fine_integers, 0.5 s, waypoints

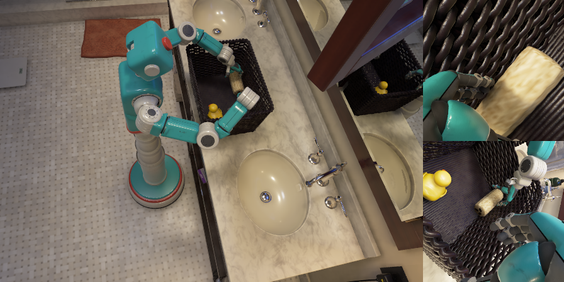R 408 -116 701, 25 -13 -96, 0 99 -13, 54, tips 9 -1 82, 14 63 83, -2 62 83, -10 63 80, -19 64 70. L 471 172 511, -13 0 -99, -99 2 13, 63, tips 10 8 81, 14 -70 82, 3 -69 83, -9 -70 81, -18 -68 68. Camera 63 -691 1679, 17 41 -90, 97 -21 9
40783,-11638,70058,-258,28876,-1889,5362,939,-83,8169,1391,6302,8262,-195,6235,8253,-984,6252,8010,-1883,6376,7022,47106,17230,51141,21270,-21796,-1390,6340,988,796,8102,1410,-6955,8207,253,-6948,8256,-850,-7011,8052,-1823,-6842,6772

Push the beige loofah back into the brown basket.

40775,-11634,70058,-258,28876,-1884,5376,940,-104,8166,1393,6310,8289,-239,6133,8231,-897,6311,7996,-1914,6355,7049,47270,17205,50364,21251,-21769,-1531,6320,991,810,8098,1407,-6996,8148,257,-6961,8254,-846,-7008,8055,-1824,-6858,6777
